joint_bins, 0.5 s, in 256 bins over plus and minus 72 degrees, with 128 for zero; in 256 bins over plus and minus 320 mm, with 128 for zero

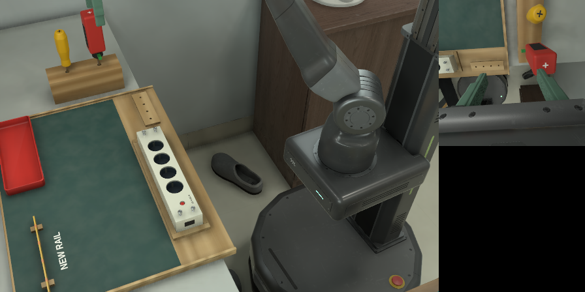R joints 33 46 29 0 105 -30, 556 -406 261, 1 -1 -100, -5 -100 1, 78. Torso joints 302. Camera 789 701 910, -32 -63 -71, -89 45 0

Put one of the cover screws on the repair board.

109 109 178 128 98 148 46 128
